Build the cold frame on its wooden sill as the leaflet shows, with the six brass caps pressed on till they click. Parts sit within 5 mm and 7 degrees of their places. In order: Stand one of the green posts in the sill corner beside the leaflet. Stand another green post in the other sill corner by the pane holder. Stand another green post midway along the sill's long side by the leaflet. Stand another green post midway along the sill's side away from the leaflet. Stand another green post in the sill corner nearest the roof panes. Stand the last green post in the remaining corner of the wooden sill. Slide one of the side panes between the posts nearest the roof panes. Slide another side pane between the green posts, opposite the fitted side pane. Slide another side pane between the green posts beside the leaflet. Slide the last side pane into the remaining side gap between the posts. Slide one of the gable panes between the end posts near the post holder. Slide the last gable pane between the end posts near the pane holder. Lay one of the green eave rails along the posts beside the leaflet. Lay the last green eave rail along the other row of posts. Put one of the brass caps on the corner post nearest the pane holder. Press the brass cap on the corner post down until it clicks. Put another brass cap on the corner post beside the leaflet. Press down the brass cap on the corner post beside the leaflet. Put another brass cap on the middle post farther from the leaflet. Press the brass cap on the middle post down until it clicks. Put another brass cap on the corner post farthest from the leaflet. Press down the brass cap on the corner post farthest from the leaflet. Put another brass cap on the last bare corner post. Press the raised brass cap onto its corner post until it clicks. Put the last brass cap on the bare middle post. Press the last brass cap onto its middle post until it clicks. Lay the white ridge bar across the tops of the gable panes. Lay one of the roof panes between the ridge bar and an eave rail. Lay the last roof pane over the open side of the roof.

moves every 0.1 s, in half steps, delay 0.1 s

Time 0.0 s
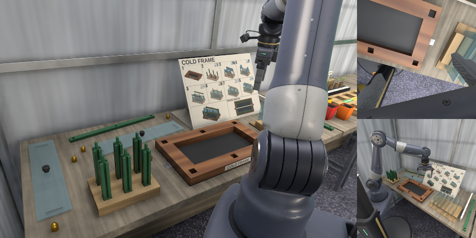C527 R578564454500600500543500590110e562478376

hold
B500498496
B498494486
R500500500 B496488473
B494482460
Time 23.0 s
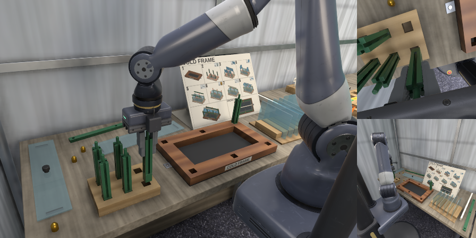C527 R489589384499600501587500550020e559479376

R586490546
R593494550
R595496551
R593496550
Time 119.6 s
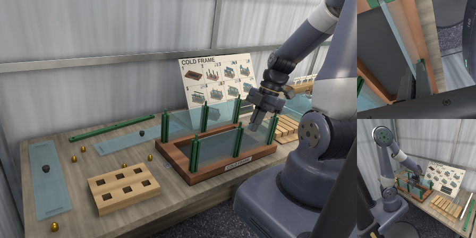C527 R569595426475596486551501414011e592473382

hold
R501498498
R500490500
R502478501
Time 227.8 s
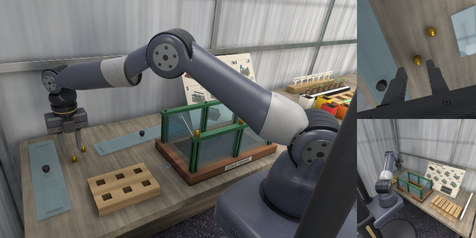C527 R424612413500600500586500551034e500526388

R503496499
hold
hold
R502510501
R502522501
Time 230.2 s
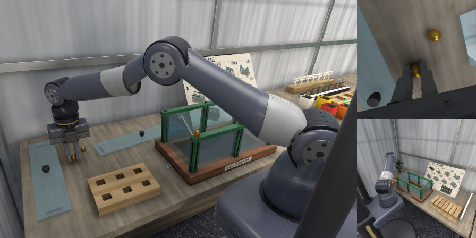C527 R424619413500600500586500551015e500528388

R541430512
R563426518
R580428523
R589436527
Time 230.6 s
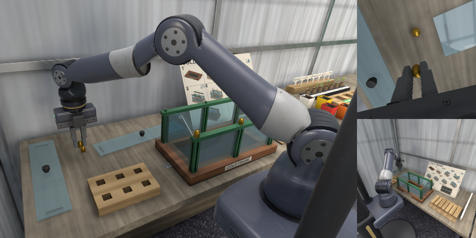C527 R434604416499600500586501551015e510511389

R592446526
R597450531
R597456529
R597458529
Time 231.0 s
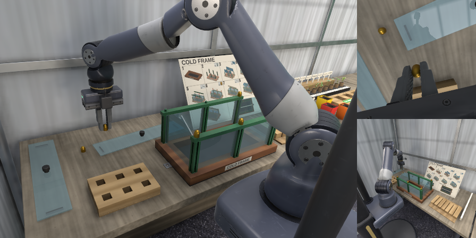C527 R454593422499600500586501551015e525495389

R599456530
R598458532
R599460530
R597462529
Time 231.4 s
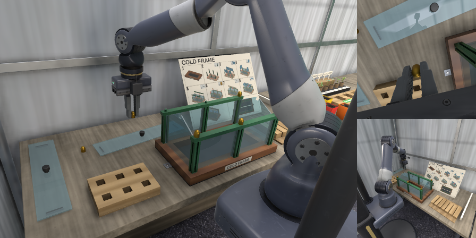C527 R476584429499600500586501551015e541485388

R588470526
R575478524
R555490516
R535502511
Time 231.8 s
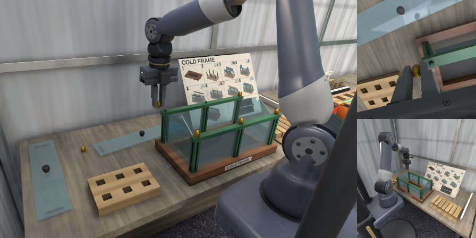C527 R494579434499600500586501551015e552480386

R517504506
R506500501
hold
hold
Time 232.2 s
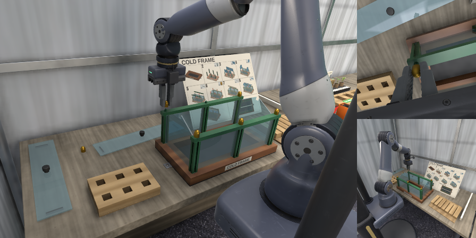C527 R497579435500600500586500551015e552480386

hold
hold
R502500501
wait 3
R500504500
R501508498
R501510498
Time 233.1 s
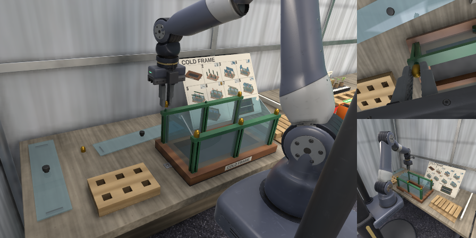C527 R497580435500600500586500551015e552480387

R503510499
R502512501
R502510501
hold
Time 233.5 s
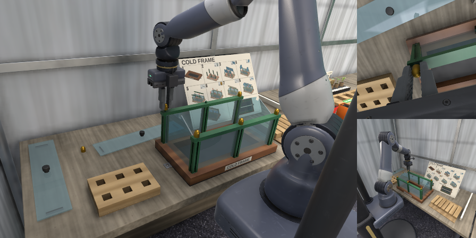C527 R497583435500600500586500551015e551480388

hold
R503500499
hold
R503500499500500500511
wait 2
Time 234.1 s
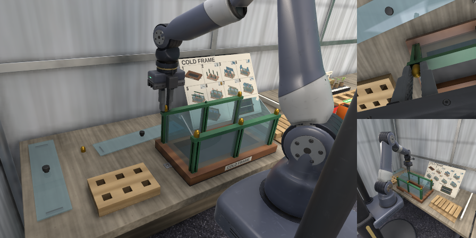C527 R497583435500600500586500551020e551481388

hold
R502496501
R502486501
R503476499
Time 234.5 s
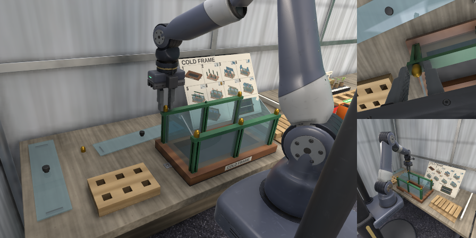C527 R497582435500600500586500551026e551480387

R503474499
R501478498
R501488498
hold
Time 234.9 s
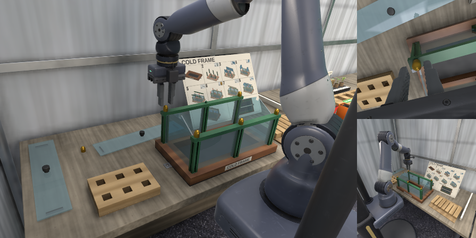C527 R497578435500600500586500551026e553479386

hold
R502498501500500500474
hold
hold
R503500499
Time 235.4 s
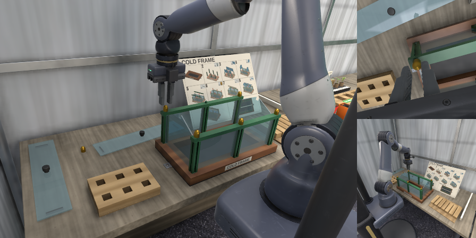C527 R497578435500600500586500551010e553479386

hold
hold
R503504499
R503512499
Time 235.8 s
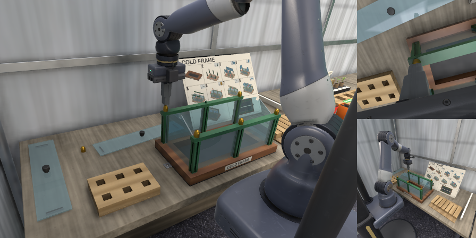C527 R497578435500600500586500551000e553479386

R502518501
R502520501
R503528499
R504530497
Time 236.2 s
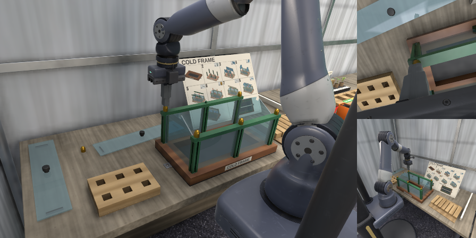C527 R497579435499600501586500551000e552480387

R503532499
hold
hold
R503518499
R503504499
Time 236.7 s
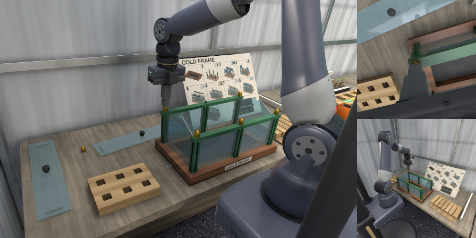C527 R497579435499600501586500551000e552480387

R503488499
R498474499
R483470498
R462480495
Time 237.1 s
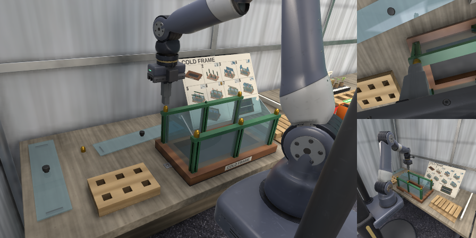C527 R496576435500600500586500551000e552480386

R439502492
R422524490
R411538489
R411544489500502500534
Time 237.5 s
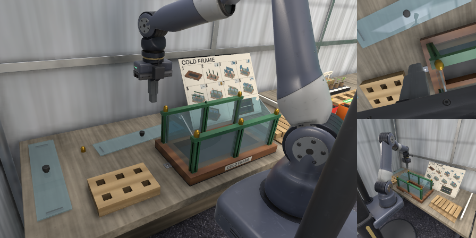C527 R481578434500600500586500551000e541485389

R413546490
R416548489501500503500
R416548489
R416548489
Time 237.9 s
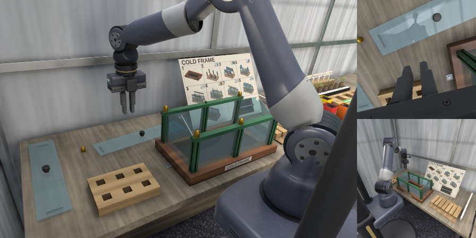C527 R462588431500600500586500550024e526496393

R418550490
R418550490
R418550490
R420550489
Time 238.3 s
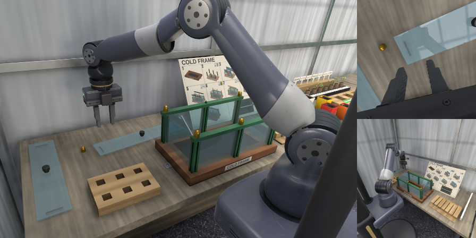C527 R443600429500600500586500550034e511512395

R431546490
R447540494
R464530495
R479522496
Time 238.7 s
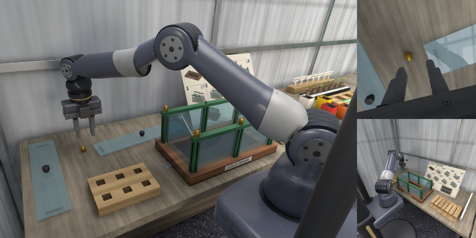C527 R428610428500600500586500550034e502528395

hold
hold
R503498499
hold
